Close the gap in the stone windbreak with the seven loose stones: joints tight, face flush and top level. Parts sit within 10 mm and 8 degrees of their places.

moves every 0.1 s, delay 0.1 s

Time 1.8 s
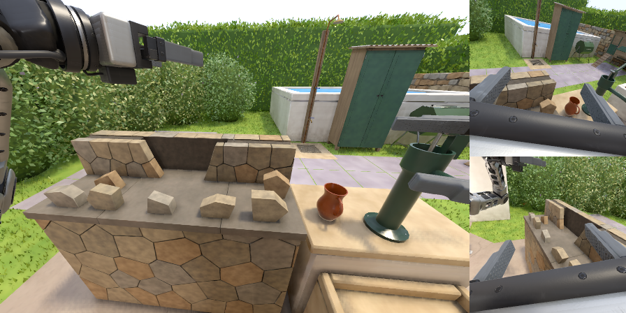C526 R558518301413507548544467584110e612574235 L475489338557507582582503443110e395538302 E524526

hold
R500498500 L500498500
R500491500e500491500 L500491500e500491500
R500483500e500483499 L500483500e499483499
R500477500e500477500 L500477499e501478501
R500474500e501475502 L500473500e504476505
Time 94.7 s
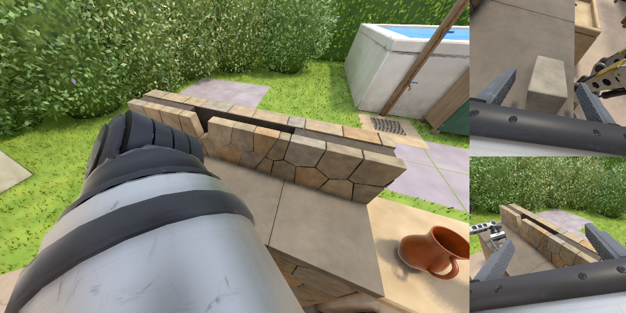C543 R590511252463507593587467537110e591568167 L474629339576557468461500408094e426582287 E563543

L509522496
L504511498
hold
hold
L500499500500500500460
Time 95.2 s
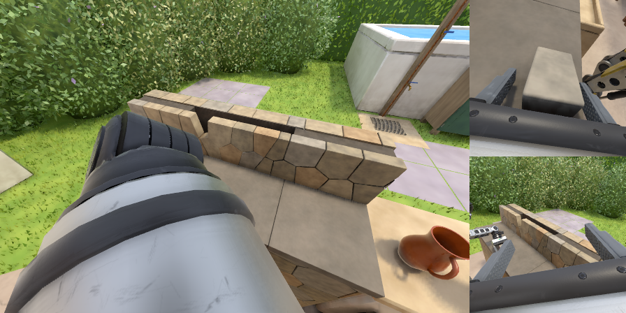C543 R590511252463507593587467537110e591568166 L477637338575557468461500408094e430585286 E563543

L500500500500500500460
L500500500500500500460
L500500500500500500482
hold
hold
L500487502501499500500
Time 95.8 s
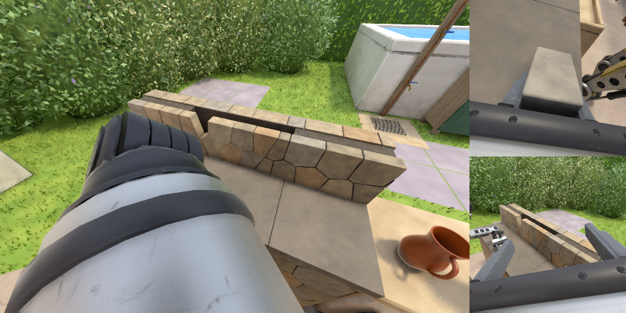C543 R590511252463507593587467537110e591568167 L477636338575558468461500408052e430585286 E563543

L499473505503498500500
L496461514507495501500
L492454522510493502500
L490453529513492503500
L490457532514491504500
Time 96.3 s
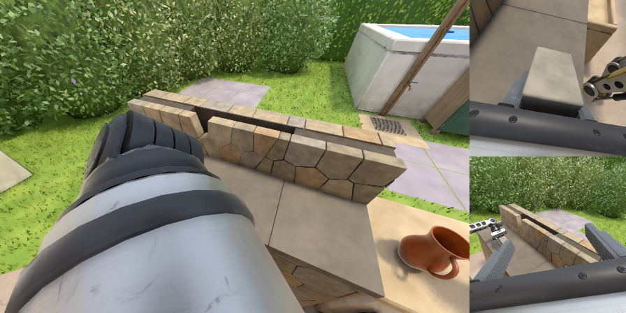C543 R590511252463507593587467537110e591568166 L475619345575563482469510406052e426582284 E563543

L490463532514491505500
L489466531515491506500
L489469529515492508500
L489470527514492509500
L489471527513493511500
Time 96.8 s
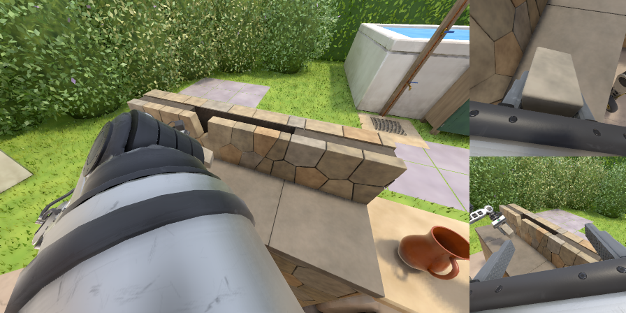C543 R590511252463507593587467537110e591568166 L469601362566574512481533407052e421577285 E563543

L489471526513494512500
L489471526511495514500e496492518
L488471525509496515500e501496525
L489471525507497516500e499490529
L489473525505497517500e499486533
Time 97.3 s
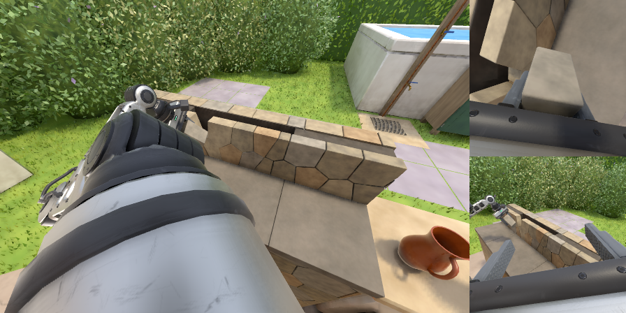C543 R590511252463507593587467537110e591568166 L463586377543584534479546414052e419572294 E563543

L489473526503498518500e501483538
L489473526501498518500e501476540
L491474527499499519500
L494476528497499518500
L498479531495499517500
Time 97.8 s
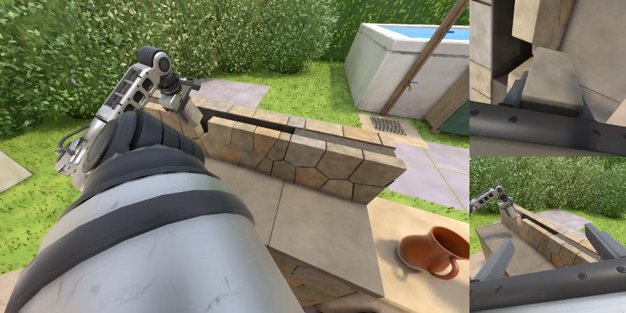C543 R590512252463507593587467537110e591568166 L457573392511593536467538414052e419560315 E563543

L502483534493499517500e523470546
L508494537492499517500e531471546
L513505538492499516500e535471542
L513521529492499514500e531478531
L509533518493499512500e524486520
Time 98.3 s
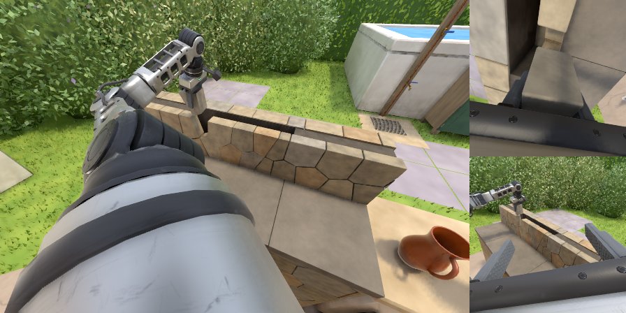C543 R590511252463507593587467537110e590568166 L461572411480596522461513409052e432543340 E563543

L503532507494499509500
L501523500496500506500
L501512498
hold
hold
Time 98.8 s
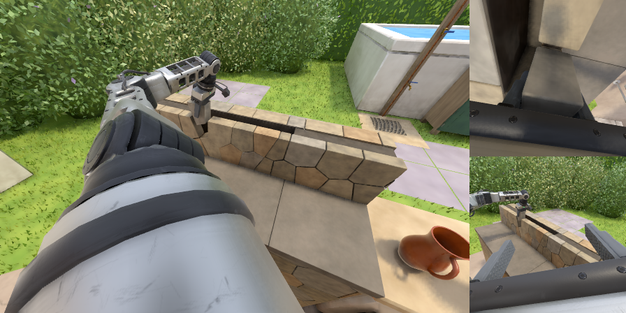C543 R590511252463507593587467537110e591568166 L462585414468594514460501408052e440538346 E563543

L500497498
hold
L500498499
L500504499500499501500
L499511498e501505500
L500516498
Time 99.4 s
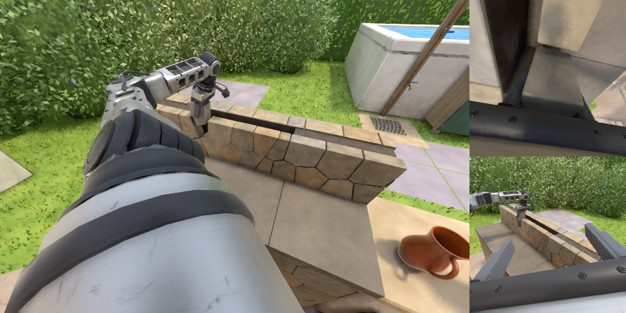C543 R590511252463507593587467537110e591568166 L462586414468594514461500408052e440538346 E563543

L502517499
L502516499500500501500
L502514499
L502513498
L501511498
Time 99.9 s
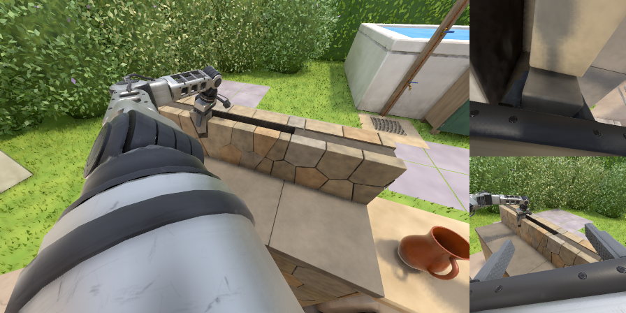C543 R590512252463507593587467537110e590568166 L462597414467593514461500408052e441539346 E563543

L501509499
L501507499
L501505500
L500503500
hold
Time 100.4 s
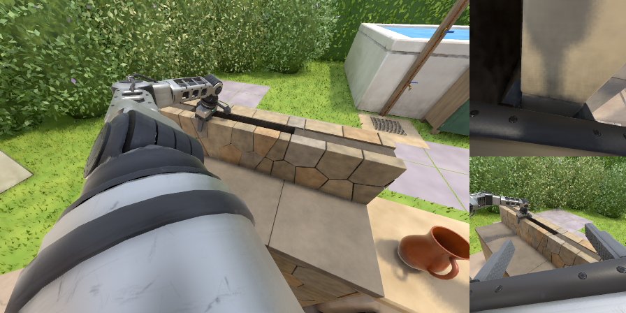C543 R590512252463507593587467537110e590568166 L463603413468594513461500408052e441539347 E563543

hold
L500498500500500500500
hold
L501498500
hold
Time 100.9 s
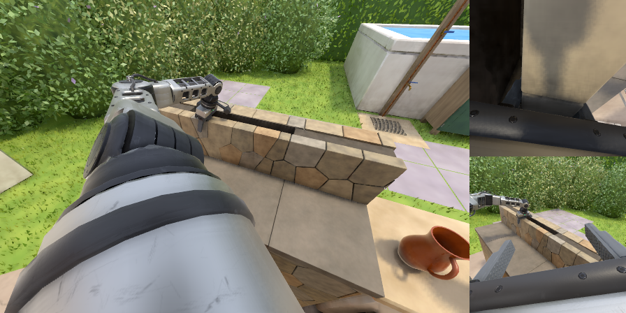C543 R590512252463507593587467537110e590568166 L463603413468594513461500408052e441539347 E563543

L500497499
hold
hold
L501497500
L501497500500500500540
L500500500500500500540
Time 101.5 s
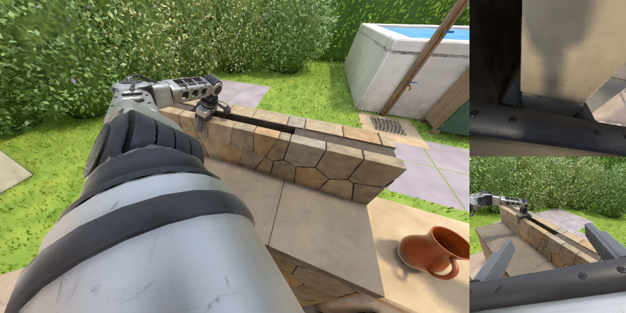C543 R590512252463507593587467537110e590568166 L463603413468594513461500408052e441539346 E563543

L500501499500500500531
hold
hold
L500493500500500501500
L502483500501500502500
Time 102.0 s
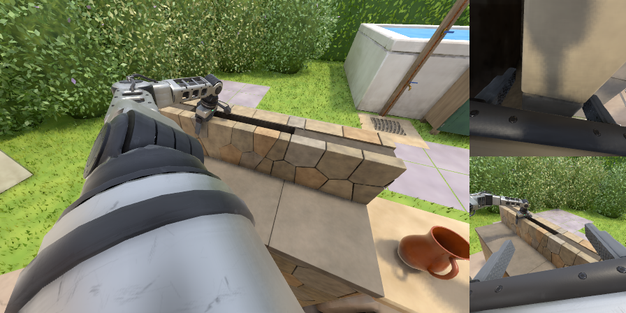C543 R590512252463507593587467537110e590568166 L463603413468594513461500408094e441539347 E563543

L505471498502501500500
L506462495503502498500
L505458491506503496500
L502459485509504493500
L498466480511505491500e478525476
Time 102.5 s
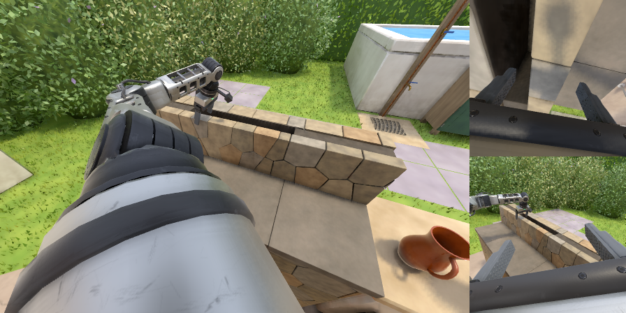C543 R590512252463507593587467537110e590568166 L466586411471594520458506409094e438543344 E563543

L495474476511505491500
L491480471511505491500
L488485465511505490500
L486490463508504491500
L486494464505503494500e487523464
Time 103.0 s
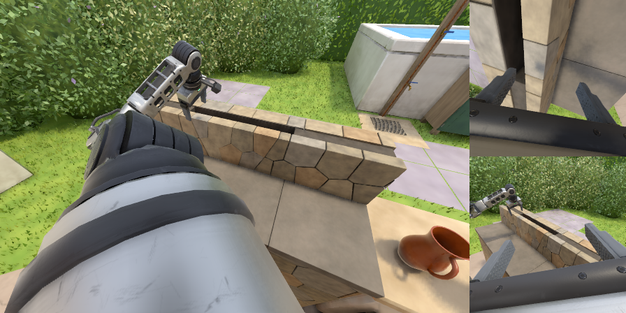C543 R590512252463507593587467537110e590568166 L462572397491590542454533418094e427559327 E563543

L488498469503502496500e490516469
L491499476502502498500e491509475
L495500486501501499500e493502485
L498501495e496499494
hold
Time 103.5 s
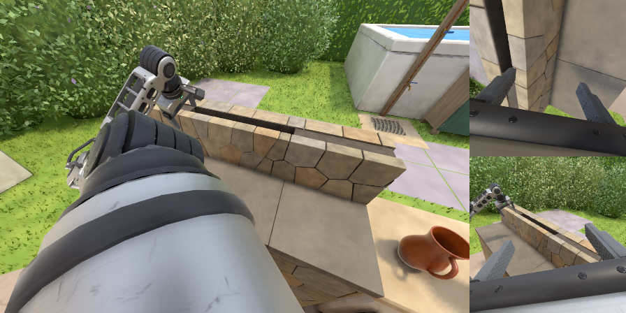C543 R590512252463507593587467537110e590568167 L456570382499588548453542422094e421567312 E563543

L500500500
hold
hold
hold
hold
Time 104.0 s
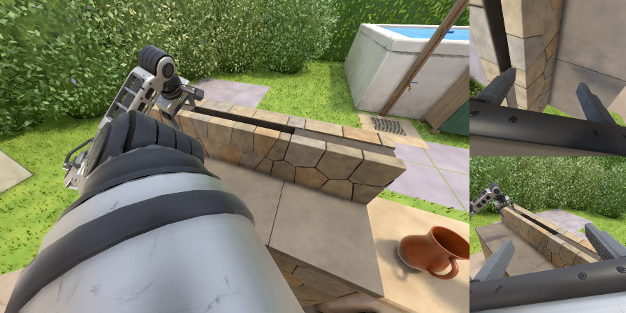C543 R590512252463507593587467537110e590568166 L456570382499588548453542422094e421567312 E563543

hold
hold
hold
hold
hold
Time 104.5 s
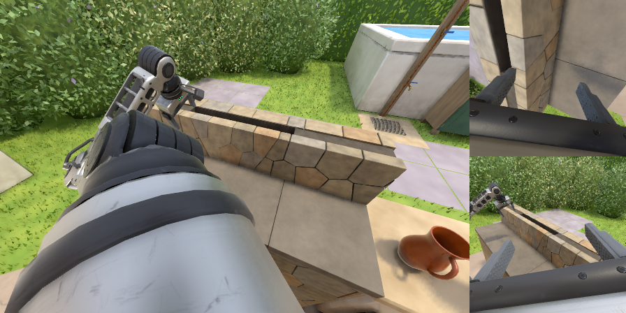C543 R590512252463507593587467537110e590568166 L456570382499588548453542422094e421567312 E563543

done
